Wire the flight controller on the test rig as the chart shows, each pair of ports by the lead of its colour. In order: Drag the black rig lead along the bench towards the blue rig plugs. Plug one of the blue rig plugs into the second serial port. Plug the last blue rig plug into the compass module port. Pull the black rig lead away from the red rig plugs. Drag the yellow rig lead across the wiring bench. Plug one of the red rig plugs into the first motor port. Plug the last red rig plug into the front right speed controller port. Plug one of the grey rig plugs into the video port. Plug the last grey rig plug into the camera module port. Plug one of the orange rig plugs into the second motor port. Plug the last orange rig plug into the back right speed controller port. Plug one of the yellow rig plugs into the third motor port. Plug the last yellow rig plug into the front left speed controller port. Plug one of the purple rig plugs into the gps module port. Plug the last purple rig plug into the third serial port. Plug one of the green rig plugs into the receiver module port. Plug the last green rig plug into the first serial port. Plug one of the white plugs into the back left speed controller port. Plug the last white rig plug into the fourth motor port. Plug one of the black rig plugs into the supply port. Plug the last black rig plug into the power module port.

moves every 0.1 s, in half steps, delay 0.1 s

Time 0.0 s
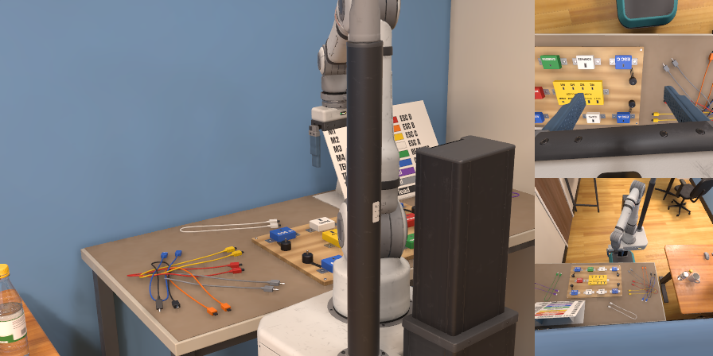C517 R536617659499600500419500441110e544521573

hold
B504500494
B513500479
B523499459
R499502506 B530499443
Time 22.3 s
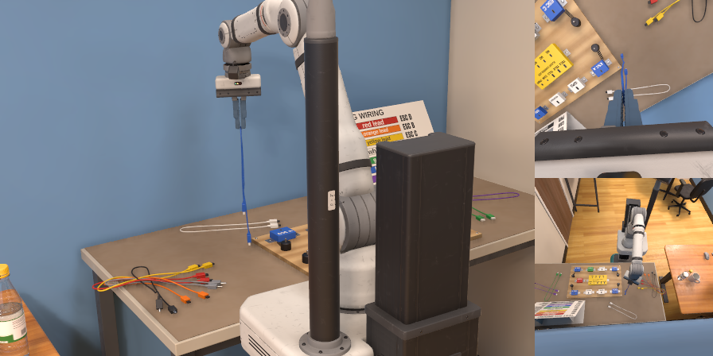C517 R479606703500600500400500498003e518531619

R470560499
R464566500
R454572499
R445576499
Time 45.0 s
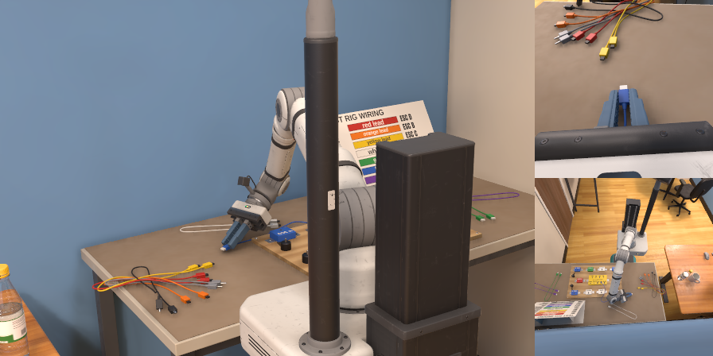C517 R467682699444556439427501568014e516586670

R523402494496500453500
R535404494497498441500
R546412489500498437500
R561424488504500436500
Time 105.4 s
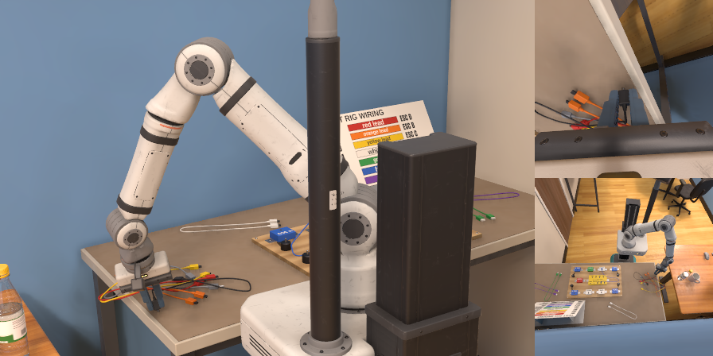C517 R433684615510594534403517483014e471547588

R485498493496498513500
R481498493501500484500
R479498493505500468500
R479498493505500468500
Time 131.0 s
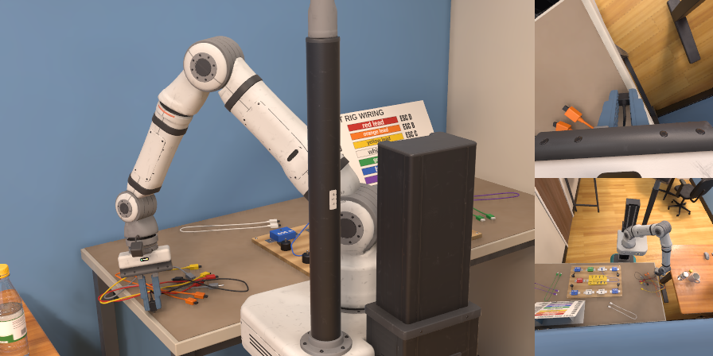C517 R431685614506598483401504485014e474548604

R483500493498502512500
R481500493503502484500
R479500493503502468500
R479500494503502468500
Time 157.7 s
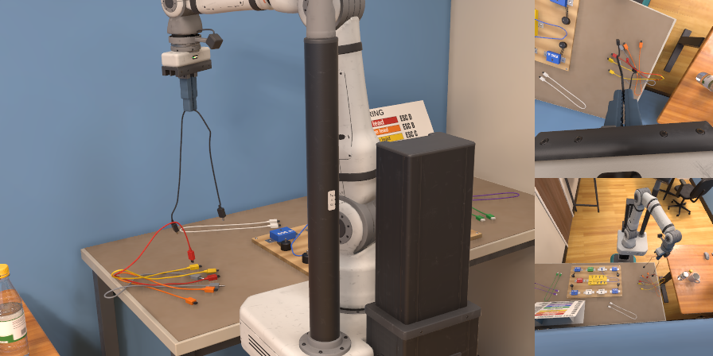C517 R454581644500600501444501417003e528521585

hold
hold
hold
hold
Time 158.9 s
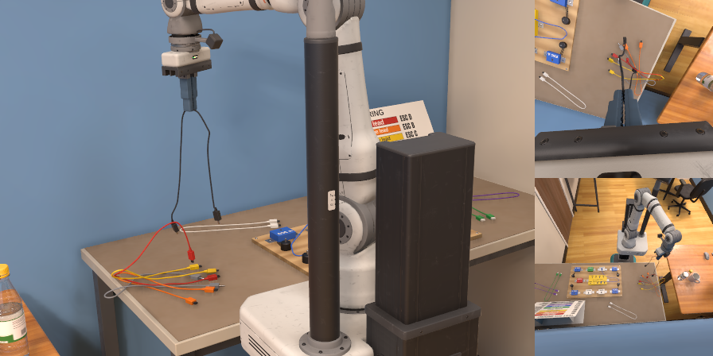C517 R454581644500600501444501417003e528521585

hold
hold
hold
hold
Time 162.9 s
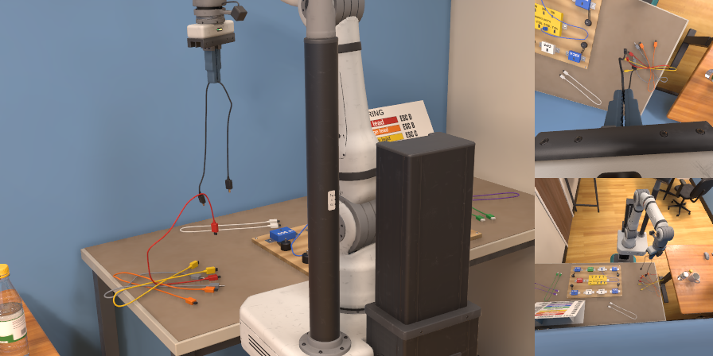C517 R467568659500600501443501418003e529522588

hold
hold
R497518504
R495540507
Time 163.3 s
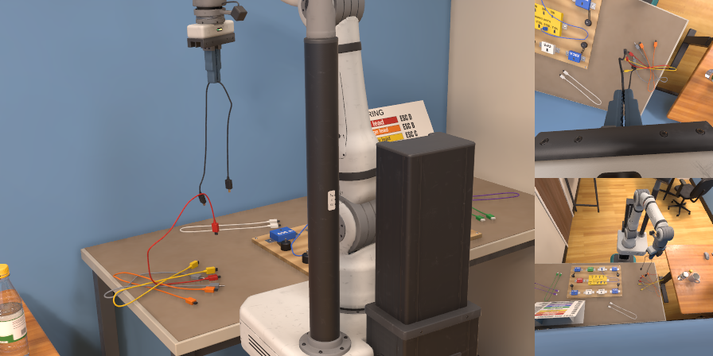C517 R467568659500600501443501418003e529522588

R492558513
R491566517
R490566527
R486560536
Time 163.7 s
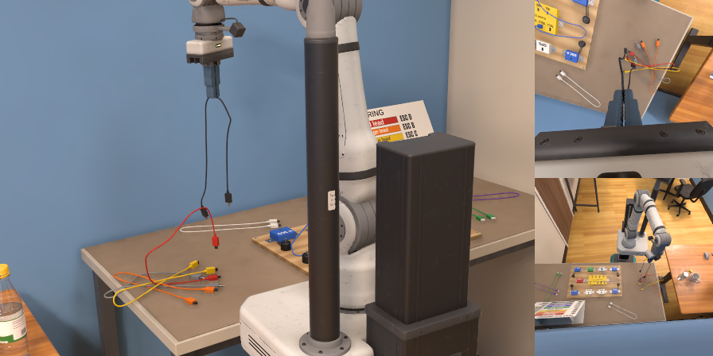C517 R466579662500600501443501418003e527522590

R484544550
R486530559
R493516566
R499508569
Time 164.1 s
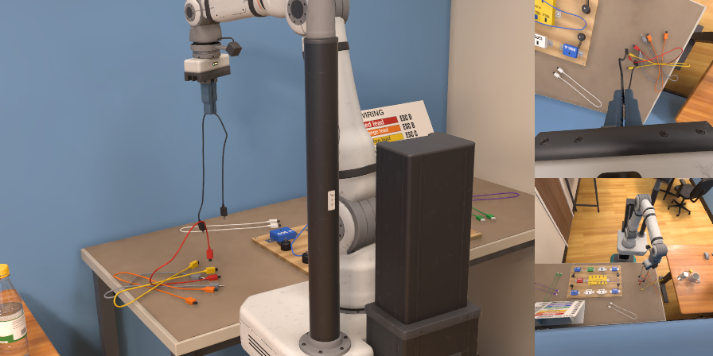C517 R463589671500600501443501418003e522524597

R508502564
R513500555
R516500539
R514498527
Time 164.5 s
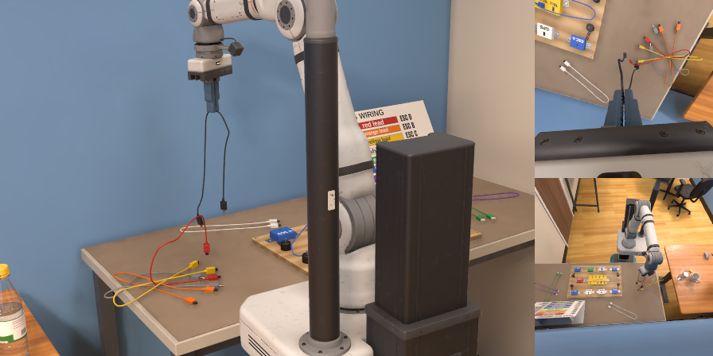C517 R464590684500600501443501418003e518527606

R508498513
hold
hold
R500500498
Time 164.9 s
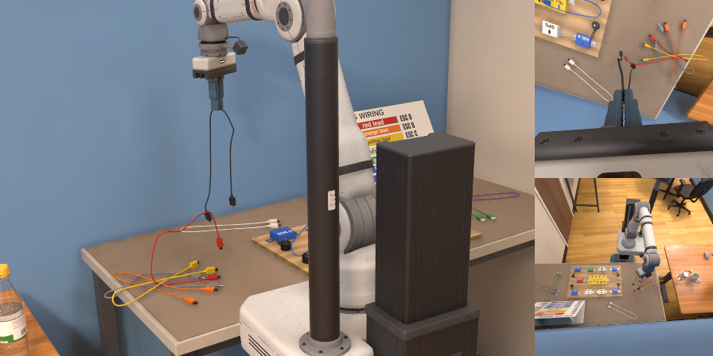C517 R466590688500600501443501418003e518528609

hold
hold
hold
hold
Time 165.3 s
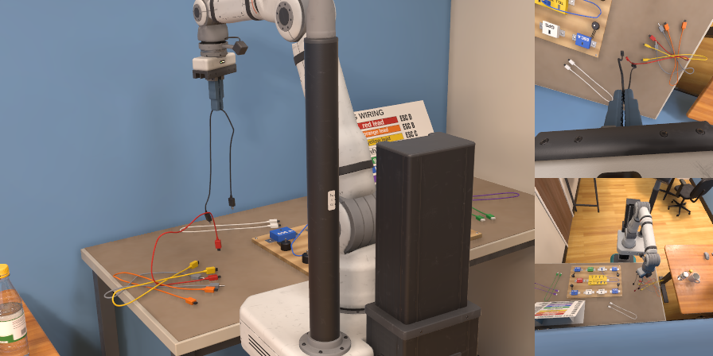C517 R466590688500600501443501418003e518527608

hold
hold
hold
hold
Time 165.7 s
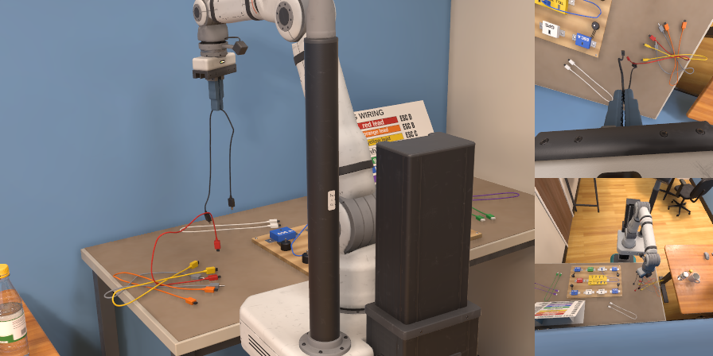C517 R466590688500600501443501418003e518527608

hold
hold
hold
hold
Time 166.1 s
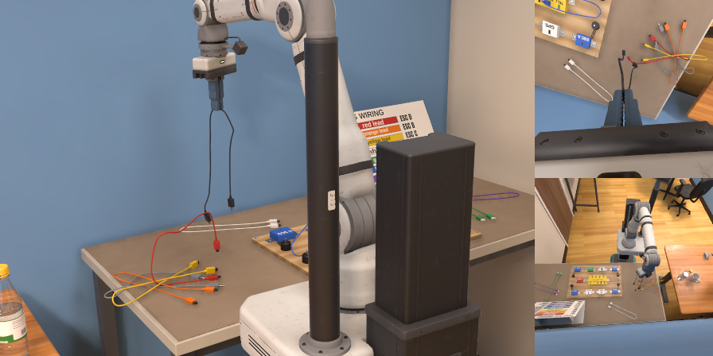C517 R466590688500600501443501418003e518527608

hold
R500518500
R500540500
R500556502
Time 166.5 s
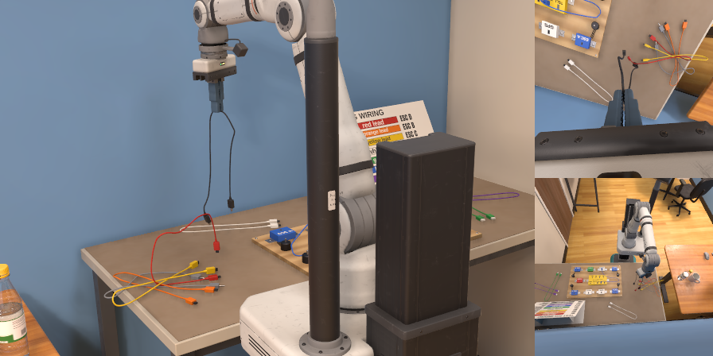C517 R466592688500600501443501418003e518528608

R497562504
R495558507
R492550513
R490534525
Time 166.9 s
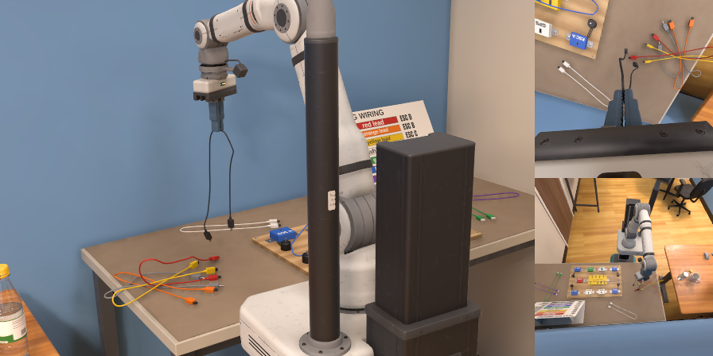C517 R465604689500600501443501418003e516528610

R490522537
R490510551
R490502559
R498496561
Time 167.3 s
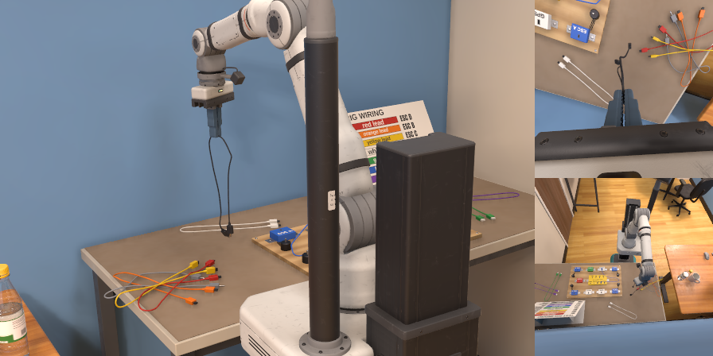C517 R463609697500600501443501418003e513532617

R505492556
R512490540
R512490526
R510492512
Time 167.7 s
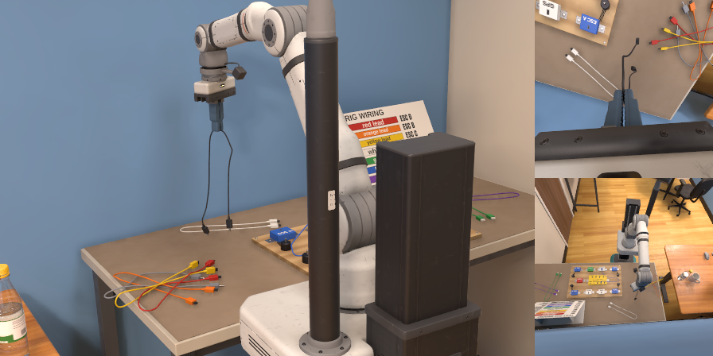C517 R465607708500600501443501418003e510537625

hold
hold
hold
hold
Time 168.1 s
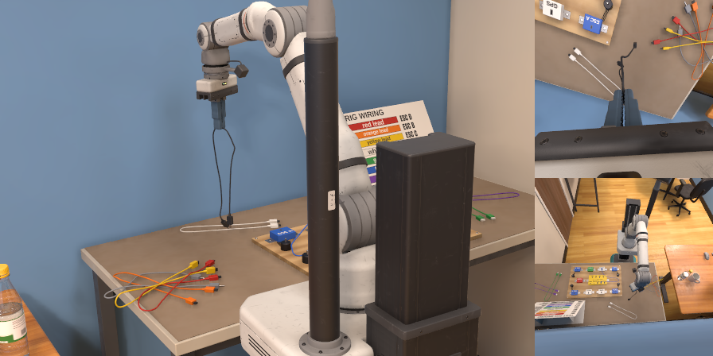C517 R465607709500600501443501418003e511537626

hold
hold
hold
hold
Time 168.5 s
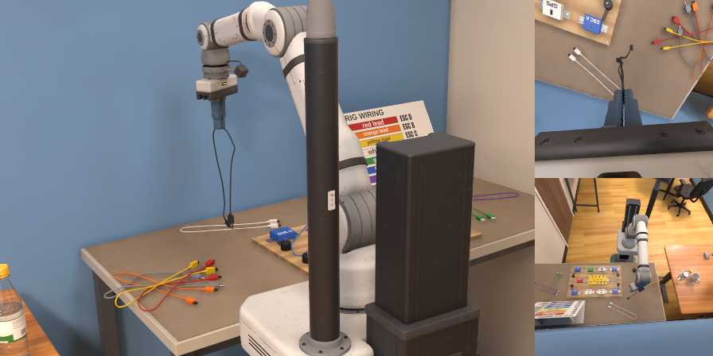C517 R465607709500600501443501418003e511537626

hold
R500500500
hold
hold
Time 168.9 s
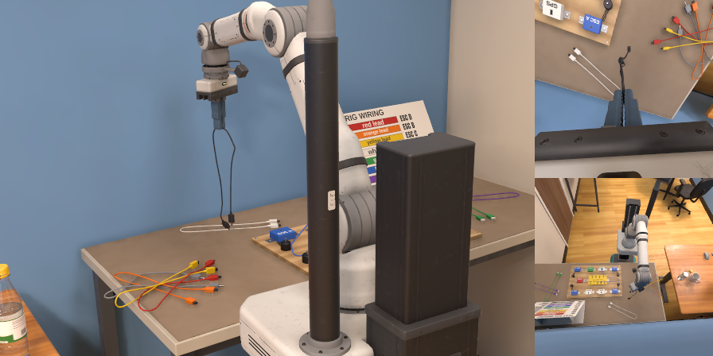C517 R465607709500600501443501418003e511537626

hold
hold
hold
hold
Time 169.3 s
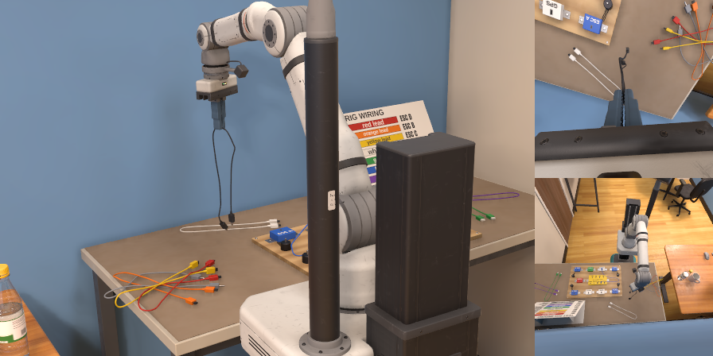C517 R465607709500600501443501418003e511537626

hold
hold
hold
hold
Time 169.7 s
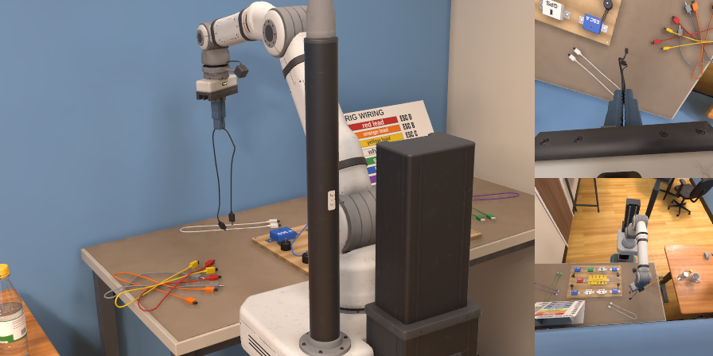C517 R465607709500600501443501418003e511537626

hold
hold
hold
hold
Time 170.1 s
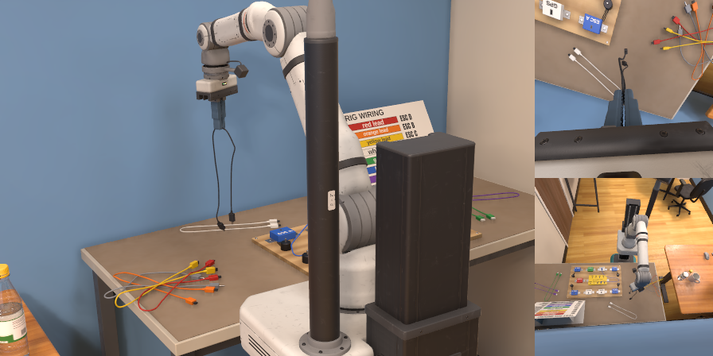C517 R465607709500600501443501418003e511537626

hold
hold
hold
hold
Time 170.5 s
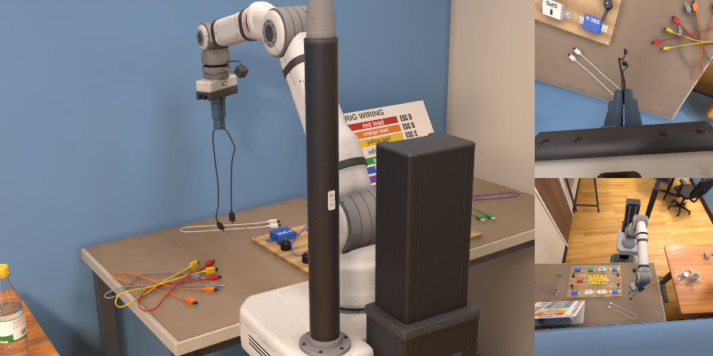C517 R465607709500600501443501418003e511537626

R508474489
R518446475500502500500
R534428453502506500500
R549430437500510500500
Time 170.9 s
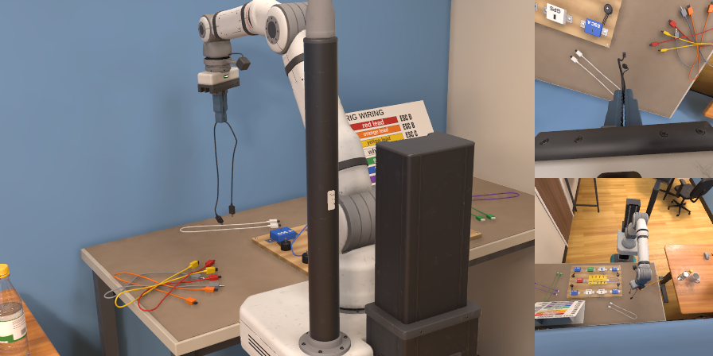C517 R468600705500600502442501419003e512535623

R559444422500514500500
R567462412498516500500
R572480404498518500500
R573492402498518500500
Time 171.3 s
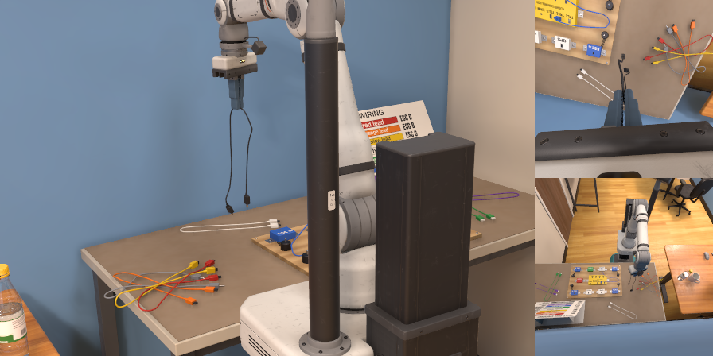C517 R480590689500600502434501425003e522526607

R573498402498520500500
R573502402498520500500
R573506402498520500500
R572514404498518500500
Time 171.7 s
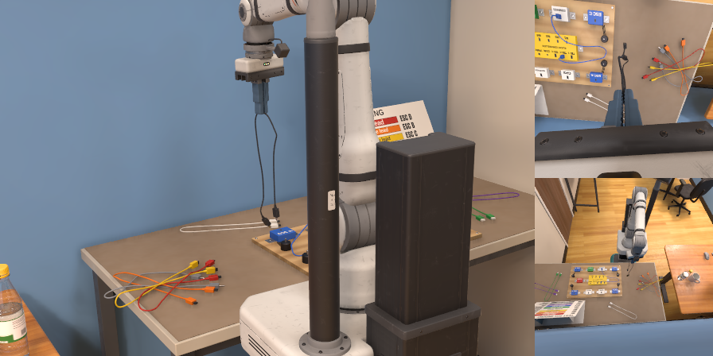C517 R495589669499600501424500435003e534521586

R570528408498518498500
R564544415498516498500
R549558433498514500500
R536568451498510500500
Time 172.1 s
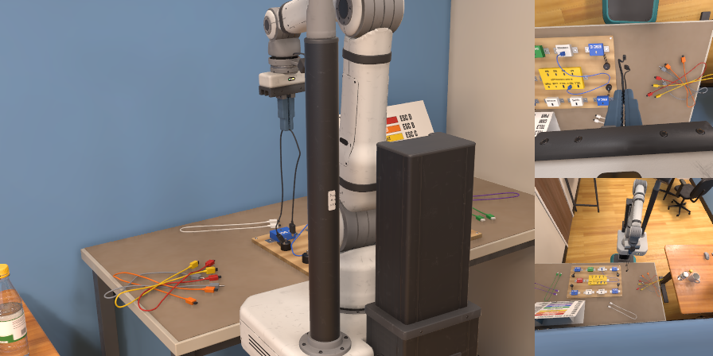C517 R509596650500600501417500445003e543522566

R521566473500506500500
R510556487
R505532495500502500500
hold
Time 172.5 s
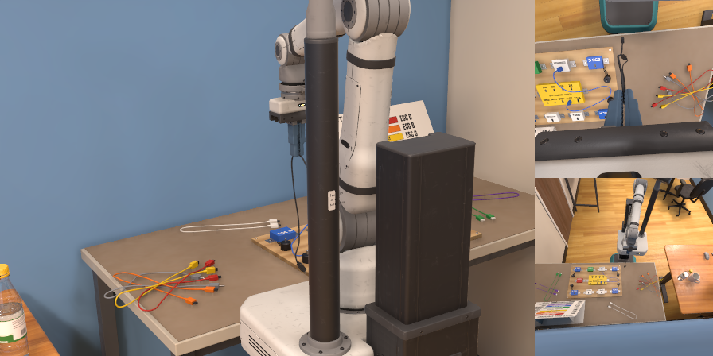C517 R513609645500600501415500448003e544523560

hold
hold
hold
hold
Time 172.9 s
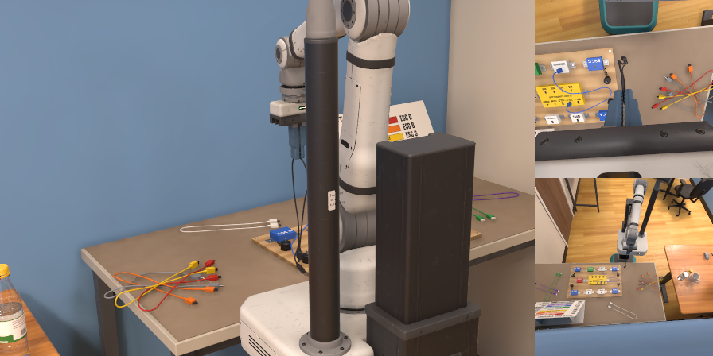C517 R513609645500600501414500449003e544523560

hold
hold
hold
hold
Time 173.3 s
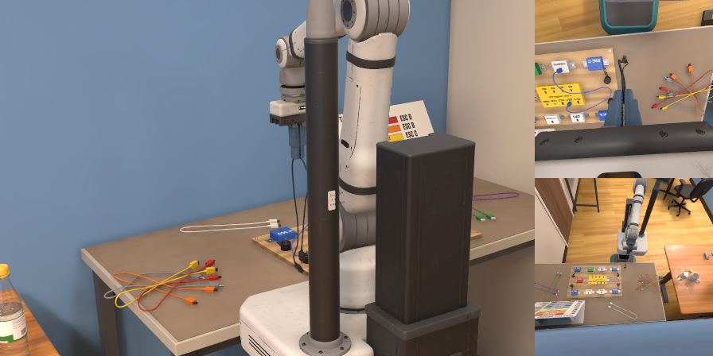C517 R513609645500600501414500448003e544523560

hold
hold
hold
hold
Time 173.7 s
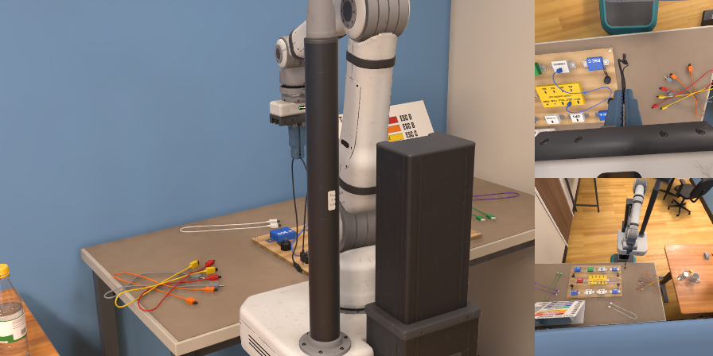C517 R513609645500600501414500448003e544523560

hold
hold
hold
hold
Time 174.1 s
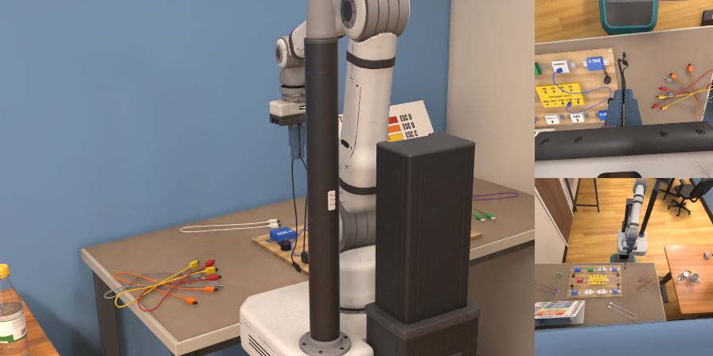C517 R513609645500600501414500448003e544523560

hold
hold
hold
hold
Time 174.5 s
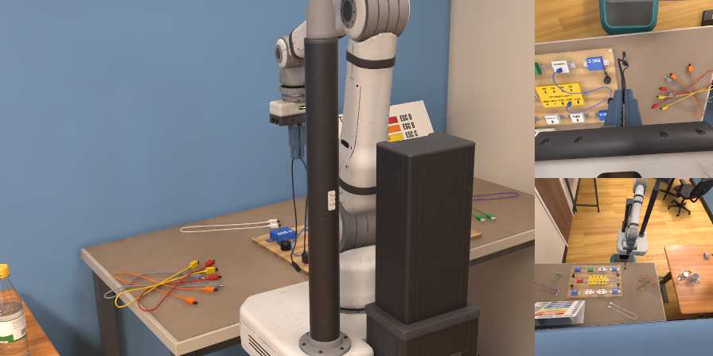C517 R513609645500600501414500448003e544523560

hold
hold
R492520497
R483542491
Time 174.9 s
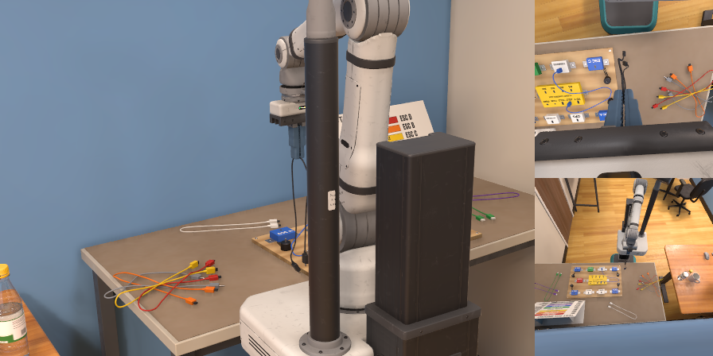C517 R513609645500600501414500449003e544523560

R476560486
R468566483
R461572477
R454576472
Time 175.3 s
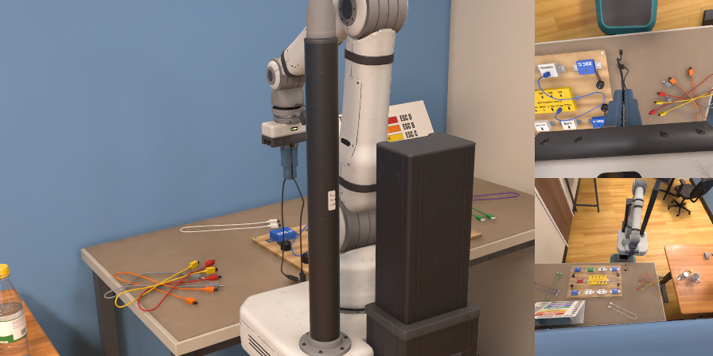C517 R507622641500600501414501449003e544522564

R447572467
R439566464500498502500
R431566460
R428572458
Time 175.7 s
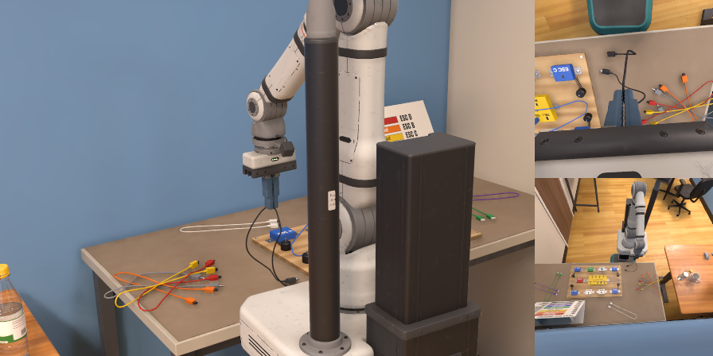C517 R496637634500600501415501448003e541521573

R424576455
R423578453
R421578453
R419578452
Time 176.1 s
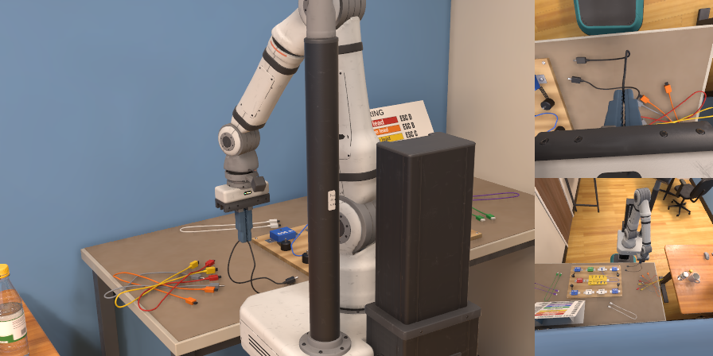C517 R480653625501600501415501448003e529521586

R419578452
R419576452
R421576453
R424572455
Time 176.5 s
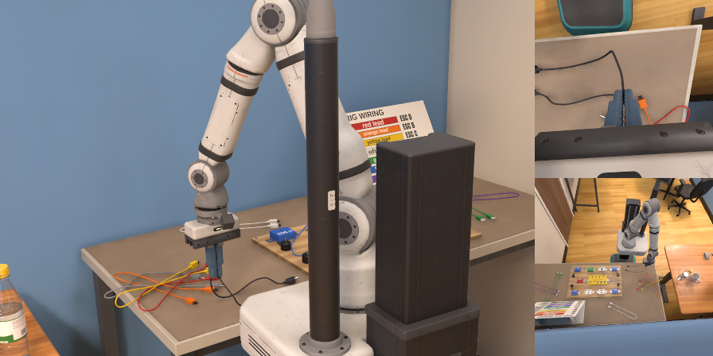C517 R464669615501600501415501448003e507527594

R433566461
R442554468
R455542477
R466530482
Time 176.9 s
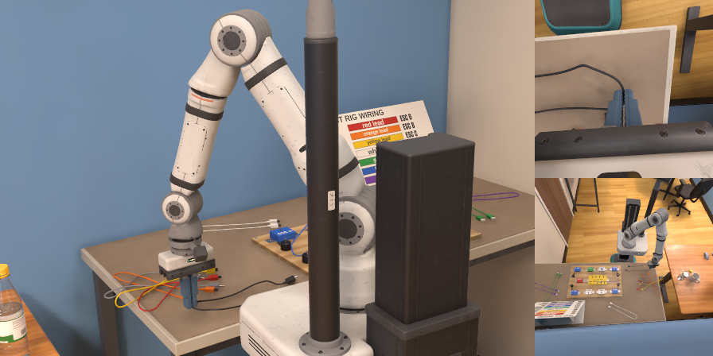C517 R451682607500600501415501448003e487536595

R484516489
hold
hold
hold
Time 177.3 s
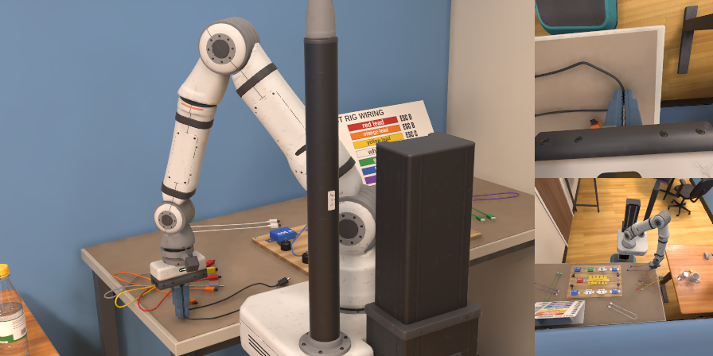C517 R448685605500600500415500448003e482539595

R500500500500500500511
hold
hold
hold
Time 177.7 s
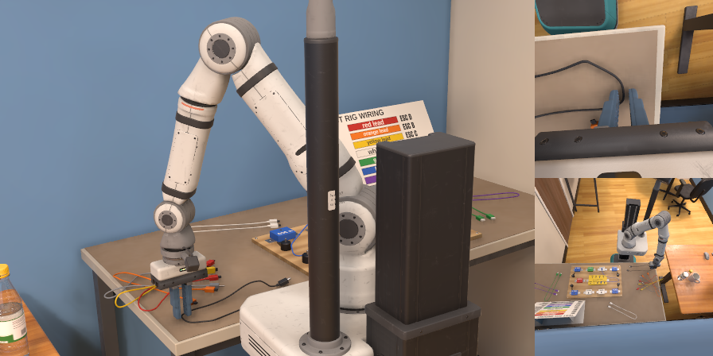C517 R448685605500600500415500448014e482539595

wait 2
R500468500500496500503
R498436502500490500500
R496412501500472500500
R493408503500452500500
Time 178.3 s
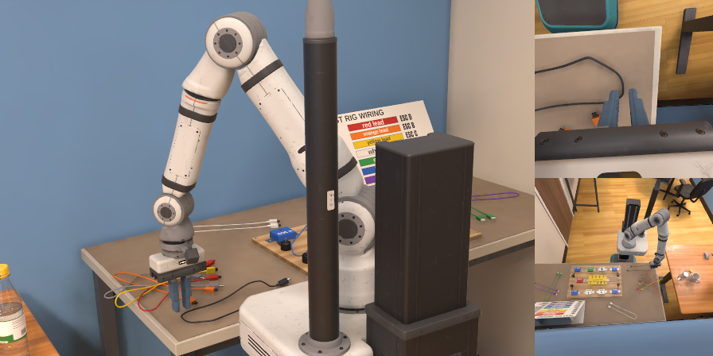C517 R448679606500600500416500445017e487536593

R481414507500440500500
R469428513500436500500
R454450519500436498500
R444468523500438498500
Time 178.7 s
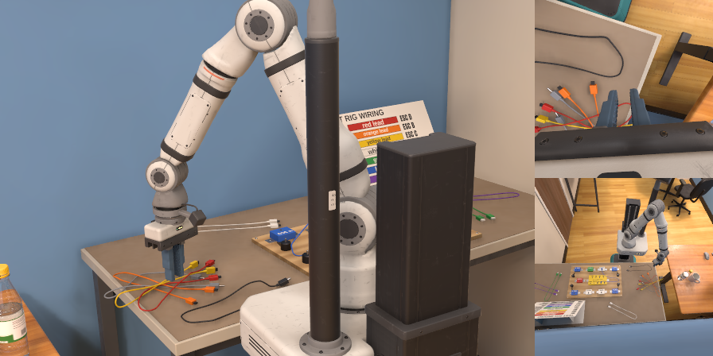C517 R444662607499600500443500418017e500529590

R437484524500438498500
R435492526500436500500
R435496526500436500500
R437498526500438500500
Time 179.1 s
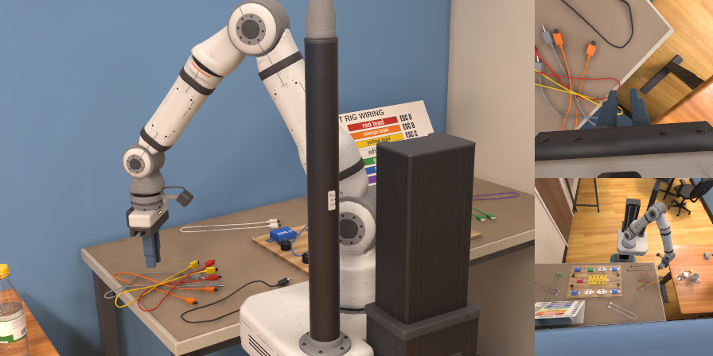C517 R432657612500600500485500401017e495531592

R435502526500438500500
R433506526500436500500
R433514526500436500500
R435526526500438500500
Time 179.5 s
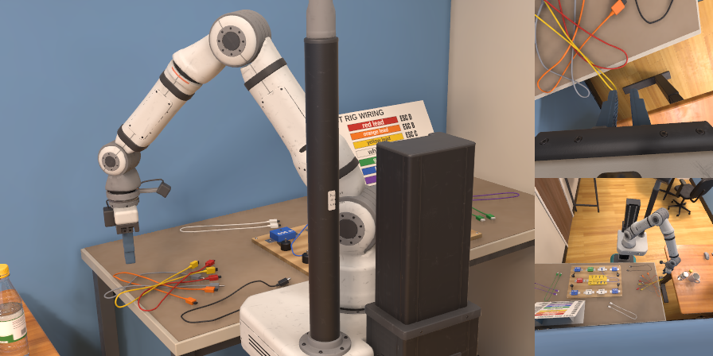C517 R418657617500600500530500405017e485537595

R444546523500440500500
R457564517500446502500
R476568510500462502500
R489558504500480500500
